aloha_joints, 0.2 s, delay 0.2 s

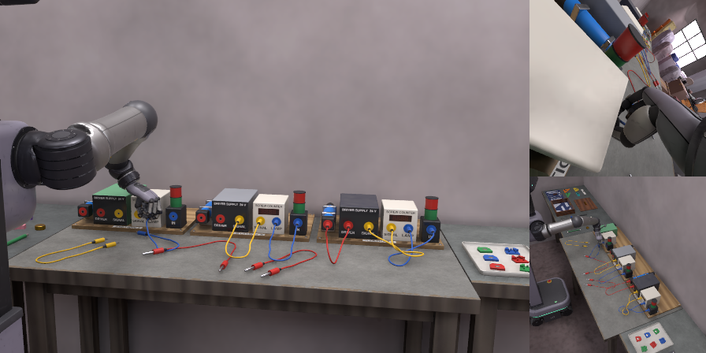R joints 105 12 46 69 100 89 -32, 554 -141 44, 3 0 -100, -17 -99 -1, 0, tips 13 32 91, 16 44 92, 6 38 52, -8 36 47. Torso joints 707. Base. Camera -898 -689 469, 97 14 -19, 15 -99 1
[1.839, 0.217, 0.796, 1.212, 1.740, 1.561, -0.553, 0.00, 0.013, 0.032, 0.091, 0.016, 0.044, 0.092, 0.006, 0.038, 0.052, -0.008, 0.036, 0.047, 0.707, 0.000, 0.000, 0.000]

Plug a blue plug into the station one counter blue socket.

[1.885, 0.244, 0.798, 1.277, 1.727, 1.560, -0.572, 0.00, 0.015, 0.030, 0.089, 0.015, 0.049, 0.090, 0.006, 0.037, 0.059, -0.008, 0.033, 0.052, 0.707, 0.000, 0.000, 0.000]
